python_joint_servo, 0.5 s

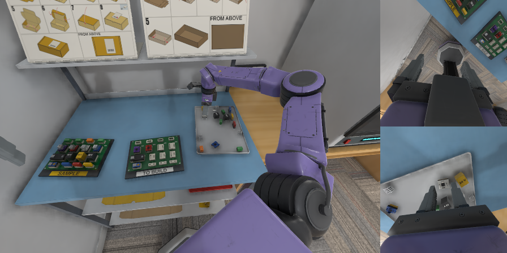R joints 124 60 41 82 83 87 -61, 546 -452 56, 4 -1 -100, 74 -67 4, 37. L joints 153 43 54 100 -8 -118 84, 441 209 309, 0 0 -100, 0 -100 0, 94. Torso joints 656. Base. Head -35 48. Camera 114 -46 570, 55 -39 -74, -58 -82 0
right.servo_j([2.171, 1.055, 0.713, 1.432, 1.442, 1.515, -1.061])
right.gripper.move(0.037)
left.servo_j([2.662, 0.754, 0.937, 1.750, -0.136, -2.052, 1.471])
left.gripper.move(0.094)
torso.move(0.656)
base.move(0.000, 0.000, 0.000)
head.move(-0.616, 0.835)

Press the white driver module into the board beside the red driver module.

right.servo_j([2.152, 1.049, 0.714, 1.417, 1.452, 1.508, -1.060])
